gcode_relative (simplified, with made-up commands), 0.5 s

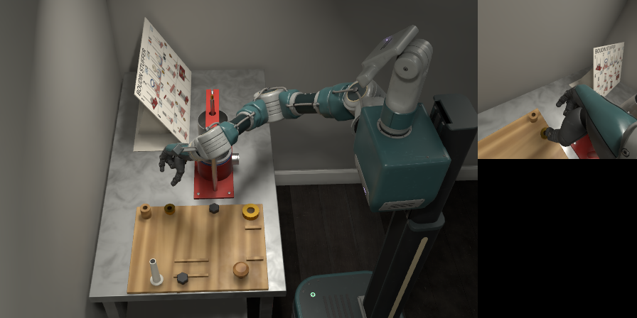R 612 -173 188, 38 20 -90, 50 -87 2, 31, tips 15 15 124, 15 79 125, 6 43 74, -10 40 66, -21 39 60. Base. Camera 518 886 1428, -7 -66 -75, -99 11 0

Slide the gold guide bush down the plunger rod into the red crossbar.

G91 G1 X8.1 Y7.0 Z-93.1 A2.1 B-1.3 C-12.2 S30.7
